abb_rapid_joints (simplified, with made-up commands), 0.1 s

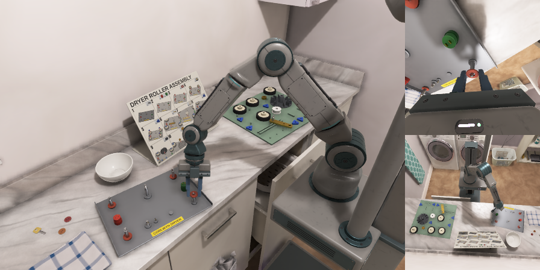R joints -24 37 16 108 20 37 63, 404 359 58, -21 29 -93, -67 -74 -8, 29. Torso joints 605. Base. Camera -138 802 821, 60 -55 -59, -70 -72 -4
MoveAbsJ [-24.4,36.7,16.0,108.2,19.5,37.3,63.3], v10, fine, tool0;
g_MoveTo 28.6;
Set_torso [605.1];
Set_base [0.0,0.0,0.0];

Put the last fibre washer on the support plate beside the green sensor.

MoveAbsJ [-24.4,37.5,16.0,108.2,19.6,36.6,63.0], v50, fine, tool0;
g_MoveTo 0.6;
